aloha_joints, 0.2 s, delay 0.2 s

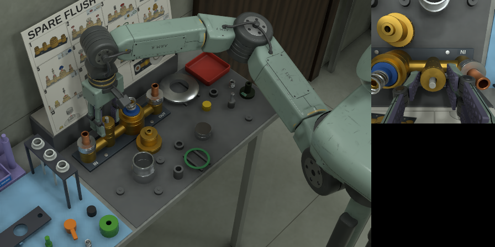R joints 20 103 -81 88 -77 99 -111, 718 237 91, 0 0 -100, -3 100 0, 42. Torso joints 569. Camera -95 815 1246, 45 -47 -76, -70 -72 4
[0.342, 1.798, -1.413, 1.532, -1.345, 1.735, -1.941, 0.35, 0.569]

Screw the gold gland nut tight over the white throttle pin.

[0.338, 1.759, -1.375, 1.537, -1.385, 1.769, -2.674, 0.25, 0.569]
